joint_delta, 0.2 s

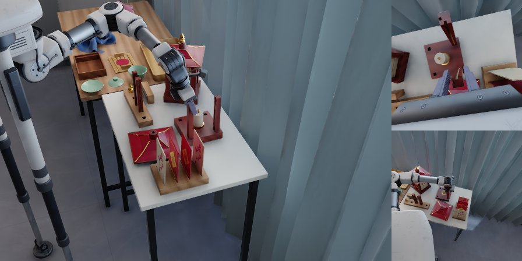R joints -6 99 92 108 102 81 -81, 629 -384 164, 31 -13 -94, -38 -92 0, 33. Torso joints 627. Camera -260 -1274 1090, 55 54 -63, 71 -71 1

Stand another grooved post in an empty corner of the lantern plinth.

R500501499501500500499500
